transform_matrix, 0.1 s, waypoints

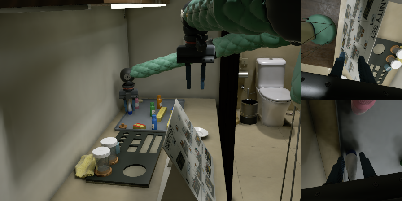R 811 -731 36, -1 1 -100, -100 2 1, 35. L 568 54 382, 0 0 -100, 97 -24 -1, 30. Base. Camera 740 921 620, -3 -95 -31, -100 5 -4
right matrix: -0.021 -1.000 -0.007 0.811 -1.000 0.021 0.005 -0.731 -0.005 0.007 -1.000 0.036; gripper: 0.035
left matrix: 0.243 0.970 -0.005 0.568 0.970 -0.243 0.004 0.054 0.003 -0.006 -1.000 0.382; gripper: 0.030
base: 0.000 0.000 0.000

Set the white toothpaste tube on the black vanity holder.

right matrix: -0.020 -1.000 -0.005 0.812 -1.000 0.020 0.004 -0.731 -0.004 0.005 -1.000 0.033
left matrix: 0.242 0.970 0.004 0.568 0.970 -0.242 0.006 0.053 0.006 0.002 -1.000 0.382
